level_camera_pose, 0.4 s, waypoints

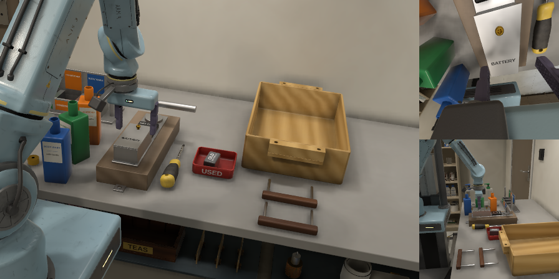R -154 510 958, 0 100 0, 98 0 -19, 68. Camera 632, 4 49 87, 100 -9 0
R461627489500600500598500481068

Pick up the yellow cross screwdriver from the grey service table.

R482627481499600500598501481043
